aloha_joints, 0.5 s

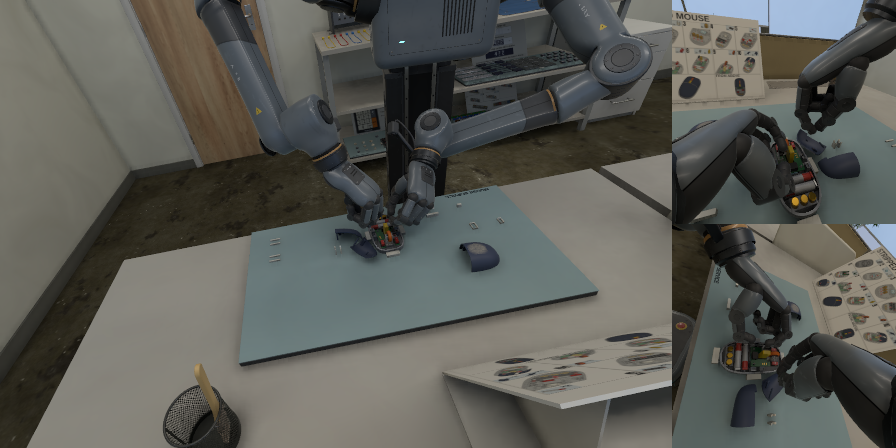R joints 106 71 -147 108 -25 13 105, 474 -209 837, -5 -19 -98, 43 88 -19, 0, tips 20 56 118, 25 67 124, 6 44 75, -13 40 67. L joints 48 29 -97 106 -15 -64 148, 438 -140 802, 17 -62 -76, -98 -21 -4, 6, tips 17 -30 107, 25 -62 109, 6 -44 75, -13 -40 66. Torso joints 644. Base. Camera 992 -180 1259, -77 -11 -63, -3 99 -14
[0.842, 0.506, -1.693, 1.859, -0.255, -1.121, 2.581, 0.06, 0.017, -0.030, 0.107, 0.025, -0.062, 0.109, 0.006, -0.044, 0.075, -0.013, -0.040, 0.066, 1.855, 1.231, -2.574, 1.892, -0.445, 0.234, 1.833, 0.00, 0.020, 0.056, 0.118, 0.025, 0.067, 0.124, 0.006, 0.044, 0.075, -0.013, 0.040, 0.067, 0.644, 0.000, 0.000, 0.000]

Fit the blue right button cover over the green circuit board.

[0.842, 0.505, -1.694, 1.858, -0.256, -1.120, 2.581, 0.06, 0.017, -0.030, 0.107, 0.025, -0.062, 0.109, 0.006, -0.044, 0.074, -0.013, -0.040, 0.066, 1.586, 1.278, -2.295, 1.645, -0.484, 0.544, 2.402, 0.00, 0.020, 0.057, 0.117, 0.026, 0.065, 0.124, 0.006, 0.044, 0.074, -0.013, 0.040, 0.066, 0.645, 0.000, 0.000, 0.000]
